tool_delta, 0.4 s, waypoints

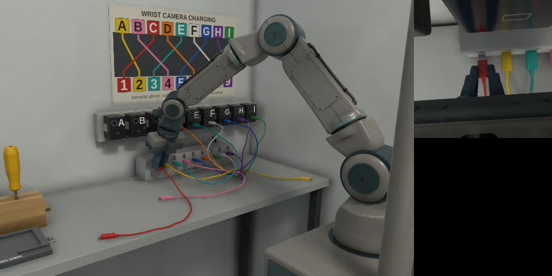R -149 341 1149, -27 91 33, 78 0 63, 15. Camera 401, 0 21 98, 100 -2 0

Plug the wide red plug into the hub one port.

R515500507500500500485
